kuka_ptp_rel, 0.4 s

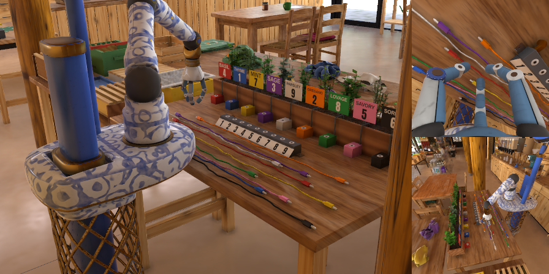R joints -64 48 -35 90 34 53 94, 455 341 922, -1 3 -100, 22 -98 -3, 30, tips 0 -30 147, 17 10 147, -17 10 147. Torso joints 576. Base. Camera -537 -1203 1505, 52 77 -38, 82 -57 -4

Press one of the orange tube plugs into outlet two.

PTP_REL {A1 1.69, A2 6.80, A3 -0.12, A4 -4.98, A5 4.35, A6 -0.96, A7 9.98}
GRIP(29.7)
